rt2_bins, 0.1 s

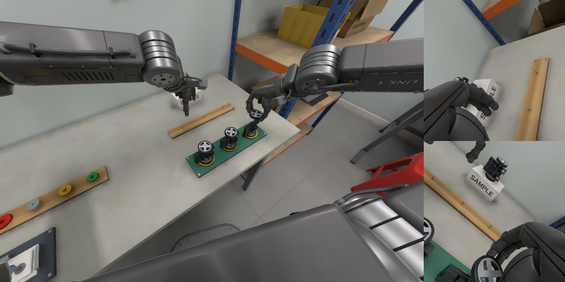R 431 -248 909, 0 1 -100, 95 30 0, 38, tips 13 12 104, 20 62 105, 6 62 105, -8 35 48, -18 35 43. L 502 -41 932, 1 -1 -100, -94 35 -1, 64, tips 13 -1 105, 20 -77 106, 6 -78 106, -8 -34 55, -18 -33 50. Base. Camera 125 -20 1224, 59 -15 -80, -25 -97 0

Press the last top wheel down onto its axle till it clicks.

0 127 128 122 128 128 128 182 128 128 128 128 128 128 128 128 128 128 128 128 128 128 128 128 128 128 128 128 128 51 128 128 128 128 128 128 128 128 128 128 128 128 128 128 128 128 128 128
